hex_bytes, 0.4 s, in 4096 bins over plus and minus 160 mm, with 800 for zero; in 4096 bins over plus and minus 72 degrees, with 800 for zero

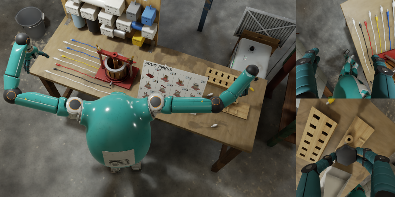R 624 1589 845, 0 100 0, 26 0 -97, 44, tips 0 -31 145, 12 31 147, -12 30 146. L -635 1456 939, 0 100 1, 72 -1 70, 126, tips 0 75 145, 12 -74 147, -12 -74 147. Base. Camera 1771, 2 90 44, 100 -3 0

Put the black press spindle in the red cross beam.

59C4486707FF8065A1C35800800800800800800800800800800800800800800800000800800800800800800800800800800800800
